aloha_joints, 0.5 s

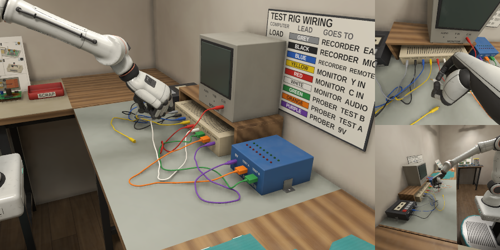R joints 7 3 113 2 35 14, 640 -3 92, 5 39 -92, 86 -48 -16, 0, tips 25 54 155, 26 78 157, 9 64 89, -14 61 79, -31 60 72. Torso joints 404. Base. Camera 299 -1013 519, 39 83 -40, 90 -43 0
[0.129, 0.058, 1.979, 0.038, 0.609, 0.238, 0.00, 0.025, 0.054, 0.155, 0.026, 0.078, 0.157, 0.009, 0.064, 0.089, -0.014, 0.061, 0.079, -0.031, 0.060, 0.072, 0.404, 0.000, 0.000, 0.000]

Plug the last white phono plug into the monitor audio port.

[0.043, 0.078, 1.907, -0.460, 0.653, 0.935, 0.00, 0.028, 0.078, 0.140, 0.031, 0.055, 0.142, 0.009, 0.064, 0.089, -0.015, 0.061, 0.079, -0.031, 0.060, 0.072, 0.404, 0.000, 0.000, 0.000]
